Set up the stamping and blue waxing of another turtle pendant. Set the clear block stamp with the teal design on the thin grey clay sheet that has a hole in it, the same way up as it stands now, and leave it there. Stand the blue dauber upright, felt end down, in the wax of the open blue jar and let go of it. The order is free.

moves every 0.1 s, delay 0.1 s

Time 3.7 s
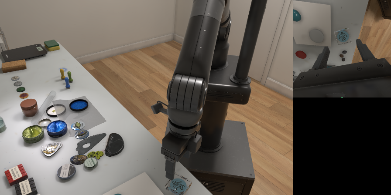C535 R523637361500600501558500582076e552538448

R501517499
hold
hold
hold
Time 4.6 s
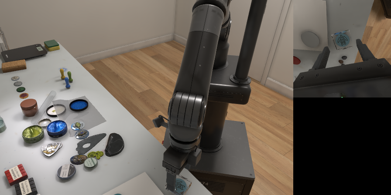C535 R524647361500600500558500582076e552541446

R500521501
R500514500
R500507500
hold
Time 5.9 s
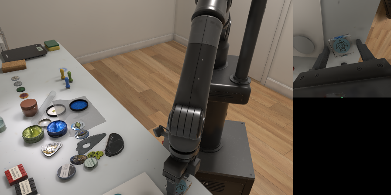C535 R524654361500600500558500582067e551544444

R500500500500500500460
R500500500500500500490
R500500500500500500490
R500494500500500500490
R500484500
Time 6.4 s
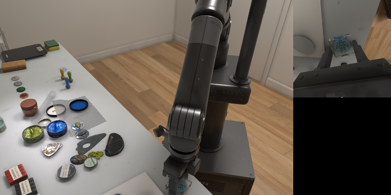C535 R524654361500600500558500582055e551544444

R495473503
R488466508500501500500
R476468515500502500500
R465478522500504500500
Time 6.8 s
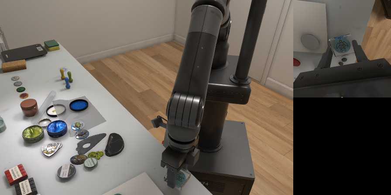C535 R521643364500600500558500581055e550537449

R457489528500505500500
R456496529500505500500
R455498529500505500500
R455500529501505500500
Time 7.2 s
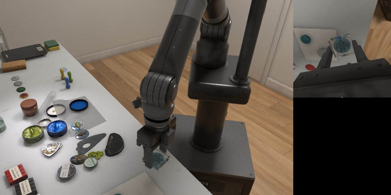C535 R504638375500600500563500577055e542533456

R455499529500505500500
R455499529500505500500
R455499530500505500500
R455500529500506500500
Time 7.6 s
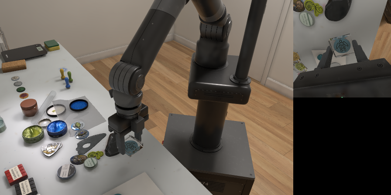C535 R485638387500600500569500572055e534532461

R455500529500506500500
R455500529500505500500
R457501527500504500500
R462503525500503500500
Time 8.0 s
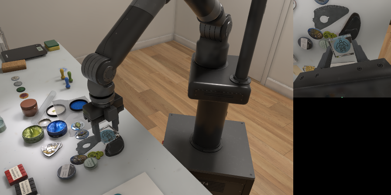C535 R466638399500600500574500567055e525534466

R471507519500502500500
R482511512
R491511506
hold
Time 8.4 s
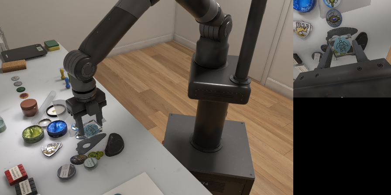C535 R455642406500600500576500565055e520537468

R499500500
hold
hold
R499508499
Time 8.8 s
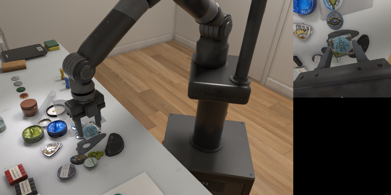C535 R455643406500600500576500565055e520537468

R499517499
R499522499
R500520499
R500515499
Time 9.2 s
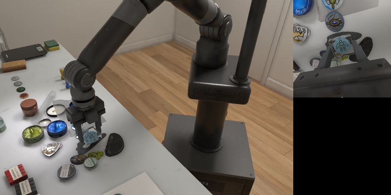C535 R454651406500600500576500565055e518541466

R500510500
R500505500
hold
hold
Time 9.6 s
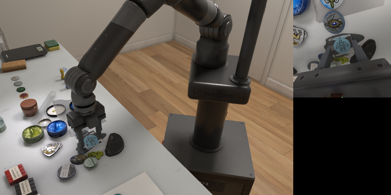C535 R454653406500600500576500565055e517543465

R500501501500500500515
hold
hold
hold
hold
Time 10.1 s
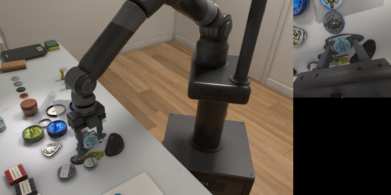C535 R454654406500600500576500565070e517543465

hold
R500493500
R500483500
R499469501
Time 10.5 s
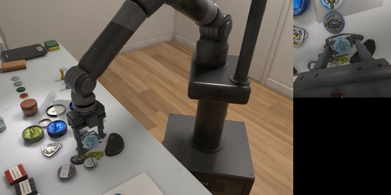C535 R454651406500600500576500565070e518541466

R498458505
R492456516
R485466532
R479479544
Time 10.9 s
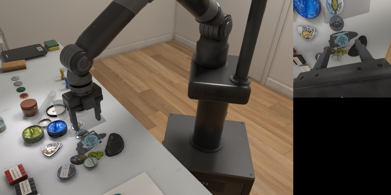C535 R451635413500600500576500565070e520532472

R477490550
R476497552500499500500
R475500552
R475500552
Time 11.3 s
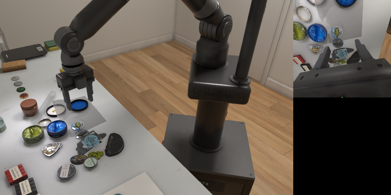C535 R441632434500600499575501566070e516527483

R476500552
R476499552500499500500
R476500552
R475500552
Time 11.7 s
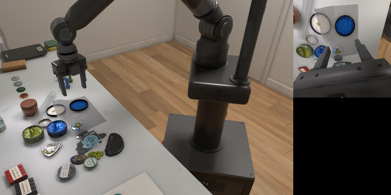C535 R431632456500600499575501566070e512525493

R475500552
R476500551501499500500
R476500551
R476501549
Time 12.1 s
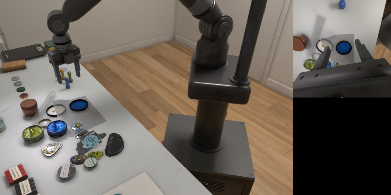C535 R421632477500600500574500567070e506526503

R478502546
R483504536
R489509525500500500500
R494510513
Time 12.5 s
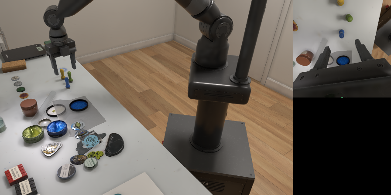C535 R413634493500600500574500567070e501529509

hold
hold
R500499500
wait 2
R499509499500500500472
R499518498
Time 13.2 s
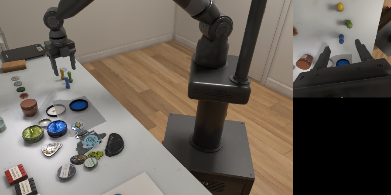C535 R413636494500600500574500567070e500530510

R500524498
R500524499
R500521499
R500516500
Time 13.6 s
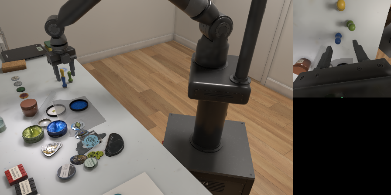C535 R412646494500600500574500567049e497535509

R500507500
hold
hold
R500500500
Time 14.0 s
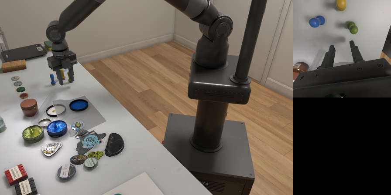C535 R412649494500600500574500567042e496536509

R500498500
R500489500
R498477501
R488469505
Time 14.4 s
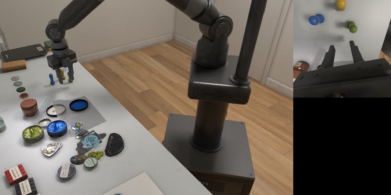C535 R412644494500600500574500567042e498534509

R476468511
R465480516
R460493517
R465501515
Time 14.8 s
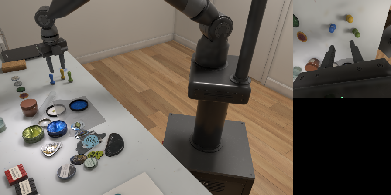C535 R399635499500600500574500567042e492540512

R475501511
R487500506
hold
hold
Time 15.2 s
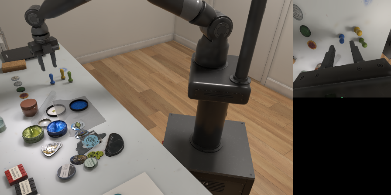C535 R393636503500600500574500567042e488547514

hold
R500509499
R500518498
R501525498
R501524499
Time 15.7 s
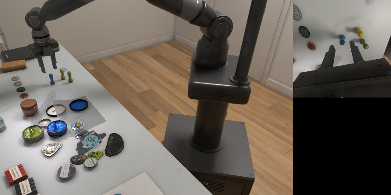C535 R393640502500600500574500567042e487549513

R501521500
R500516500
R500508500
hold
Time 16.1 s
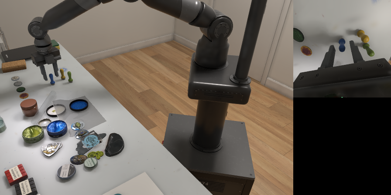C535 R393649502500600500574500567042e486552513

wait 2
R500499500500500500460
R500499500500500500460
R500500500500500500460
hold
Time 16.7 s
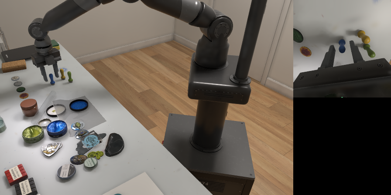C535 R393649502500600500574500567040e486552513

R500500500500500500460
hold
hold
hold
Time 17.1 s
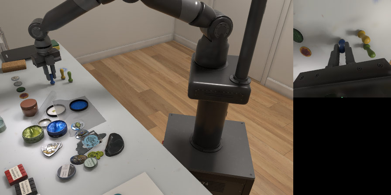C535 R393649502500600500574500567015e486552513

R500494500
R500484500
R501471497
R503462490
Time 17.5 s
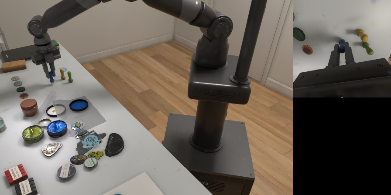C535 R393643501500600500574500567015e487549513

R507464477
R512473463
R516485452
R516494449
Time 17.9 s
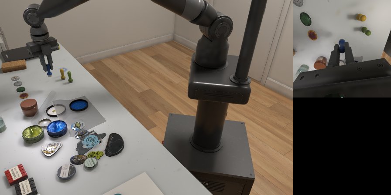C535 R397631488500600500574500567015e492543507

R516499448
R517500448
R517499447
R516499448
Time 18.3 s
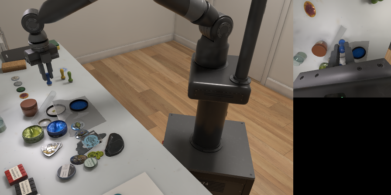C535 R404631466500600500574500567015e496543496

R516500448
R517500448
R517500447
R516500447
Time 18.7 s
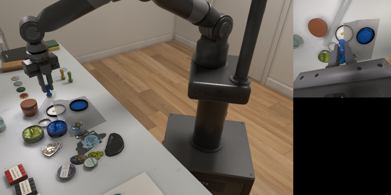C535 R411631444500600500574500567015e499546486

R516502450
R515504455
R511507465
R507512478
